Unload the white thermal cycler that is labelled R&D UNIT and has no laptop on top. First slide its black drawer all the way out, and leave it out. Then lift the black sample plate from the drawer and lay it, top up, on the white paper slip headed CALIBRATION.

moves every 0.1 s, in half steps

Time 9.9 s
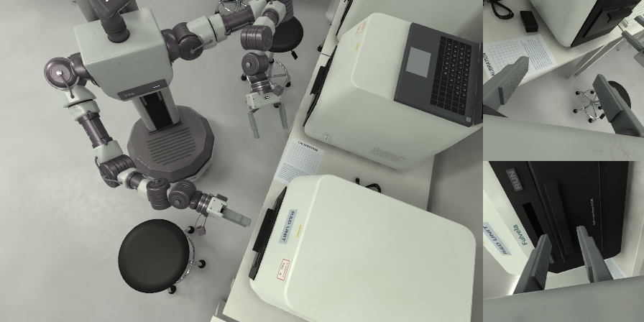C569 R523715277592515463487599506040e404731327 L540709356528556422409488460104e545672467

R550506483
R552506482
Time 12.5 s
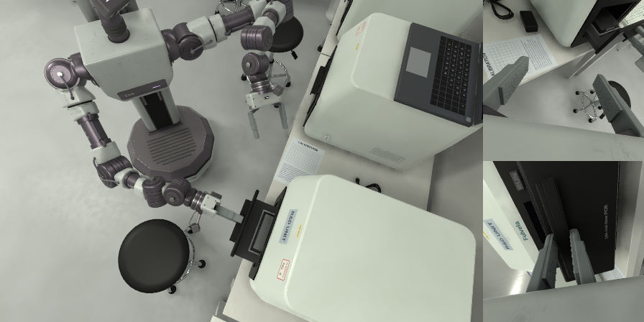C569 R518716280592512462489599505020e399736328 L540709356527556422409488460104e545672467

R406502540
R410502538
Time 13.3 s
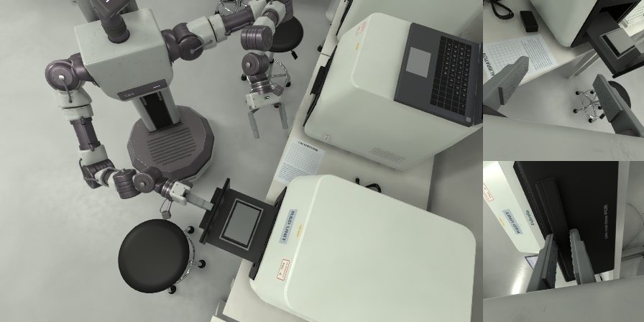C569 R494716289591512461489599505020e379747330 L540709356527556422409488460104e545672467

R490502507
hold
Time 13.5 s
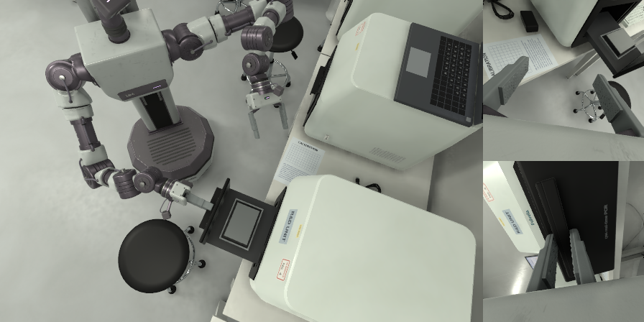C569 R494716289591512461489599505020e379747330 L540709356527556422409488460104e545672467

hold
R496496502500500500500
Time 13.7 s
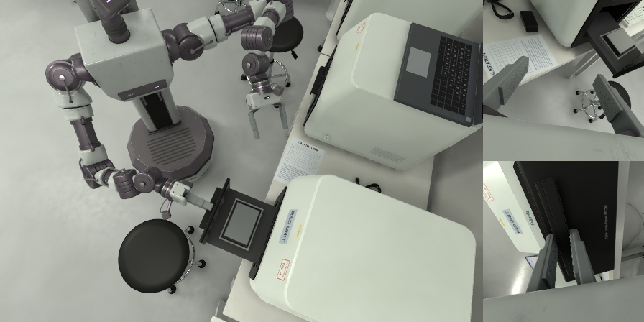C569 R494716289592512461489599505020e379747330 L540709356528556422409488460104e545672467

hold
hold
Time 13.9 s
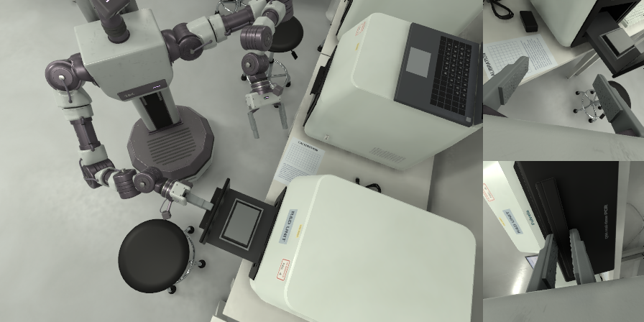C569 R494716289592512461489599505020e379747330 L540709356528556422409488460104e545672467

hold
R498498501500500500500
hold
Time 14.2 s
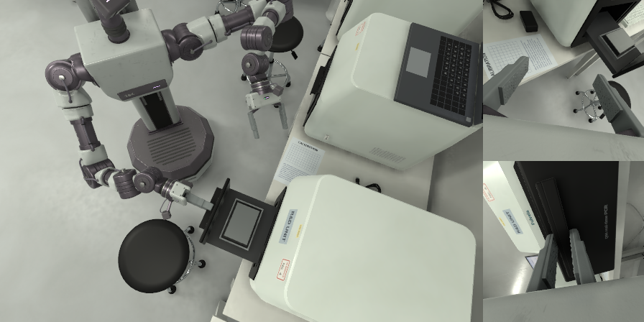C569 R494716289592511461489599505020e379747330 L540709356527556422409488460104e545672467

hold
hold
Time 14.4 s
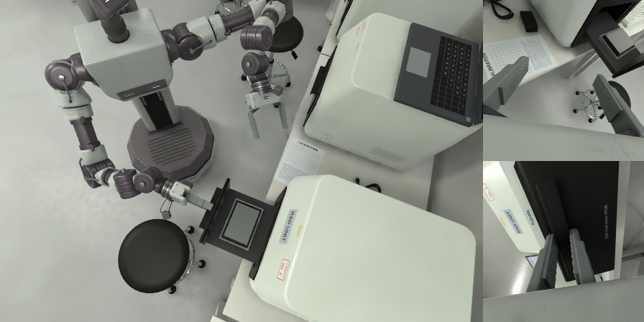C569 R494716289592511461490599504020e379747330 L540709356528556422409488460104e545672467

R496498502500500500525 L497498499500500500496
R493500504501498502500 L493498486502506499500
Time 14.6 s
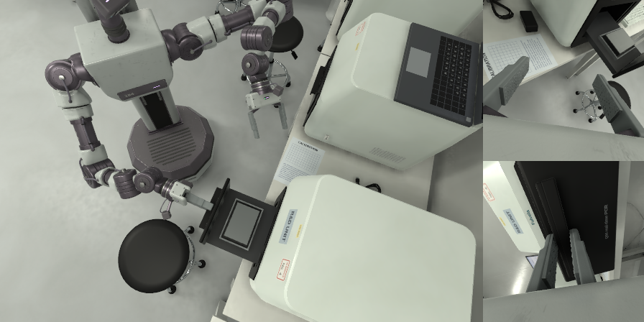C569 R494716290592511462490599504023e379747330 L540709356527556422409488460101e545672467

R489502506500498504500 L485498467501512497495
R488500504500498504500 L475500434504522495500
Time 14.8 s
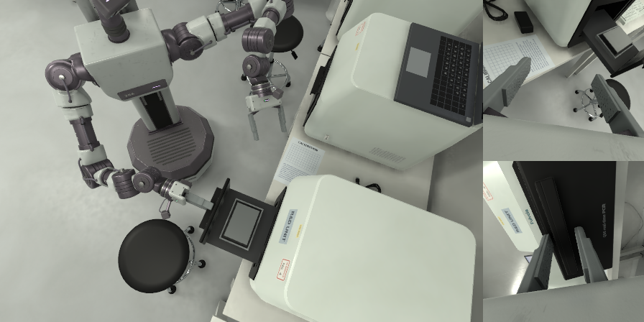C569 R493716290592512462489599505034e378747330 L539709353525556421408489463098e544668466

L466500405506532495500
L457498380508542494500
